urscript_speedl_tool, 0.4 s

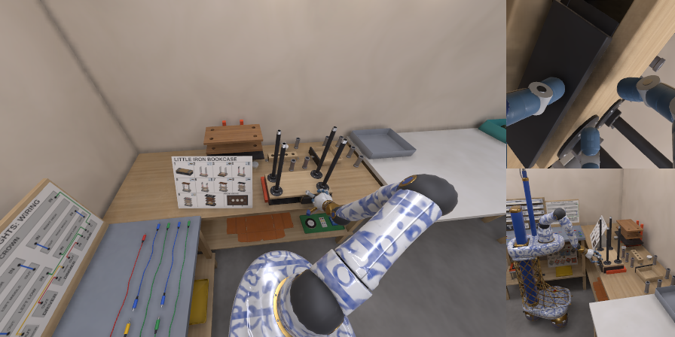R 332 763 542, -9 57 82, -5 -82 57, 51, tips 0 -33 147, 29 17 146, -29 16 147. Base. Head -6 46. Camera 1609, 0 72 70, 100 0 0

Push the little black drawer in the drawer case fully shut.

speedl(in_tool([-0.001, 0.016, 0.022, 0.00, 0.00, 0.00]), a=5)
rq_move(165)
set_thumb([0.000, 0.000, 0.000])
set_index([0.000, 0.000, 0.000])
set_middle([0.000, 0.000, 0.000])
set_base([0.000, 0.000, 0.000])
set_head([0.00, 0.00])
